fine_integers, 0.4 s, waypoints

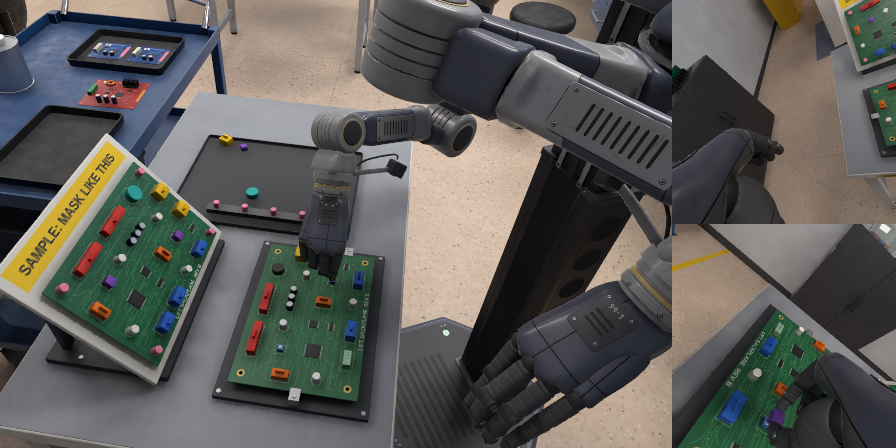R 383 -3 64, -1 -1 -100, 46 89 -1, 4, tips 15 32 124, 16 60 125, 7 44 73, -10 41 65, -21 39 58. L 329 383 307, 0 0 -100, -100 0 0, 96, tips 15 12 123, 21 -106 124, 4 -106 125, -13 -107 122, -28 -104 102. Base. Camera 596 540 751, -26 -66 -70, -94 33 4
38316,-309,6392,-7503,-30444,127,437,1490,3239,12400,1562,5965,12521,655,4386,7257,-959,4059,6470,-2130,3932,5838,32853,38314,30710,22204,-22203,-35,9600,1507,1200,12308,2109,-10567,12423,401,-10621,12530,-1253,-10690,12154,-2814,-10438,10221,0,0,0

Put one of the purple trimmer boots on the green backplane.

38316,-309,5392,-7545,-30451,38,302,1493,3271,12419,1555,5863,12449,652,4381,7241,-970,4073,6503,-2147,3932,5902,32829,38229,30744,22213,-22213,-29,9600,1506,1200,12308,2109,-10567,12423,401,-10621,12530,-1253,-10690,12154,-2814,-10438,10221,47,6,-3
